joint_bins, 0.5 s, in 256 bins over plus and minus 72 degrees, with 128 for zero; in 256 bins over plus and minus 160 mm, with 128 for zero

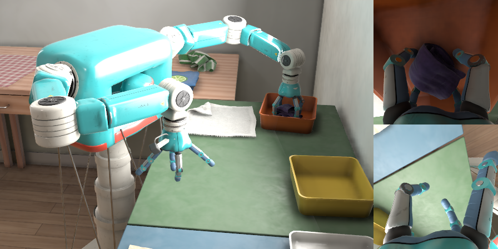R joints 82 63 -68 115 96 -90 -66, 417 -218 924, 0 1 -100, -71 70 1, 38, tips 0 -26 123, 96 0 109, 0 26 123, -96 0 108. L joints 49 86 -56 93 -88 77 72, 438 511 831, 1 -1 -100, 59 81 0, 87, tips 0 50 123, 50 0 123, 0 -50 123, -50 0 123. Torso joints 375. Base. Camera 1021 -1099 1545, -49 76 -42, 84 54 0

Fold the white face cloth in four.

128 128 128 128 128 128 128 77 128 128 128 128 128 128 128 128 128 128 128 128 135 133 132 130 134 138 128 176 128 128 128 128 128 128 128 128 128 128 128 128 128 128 128 128
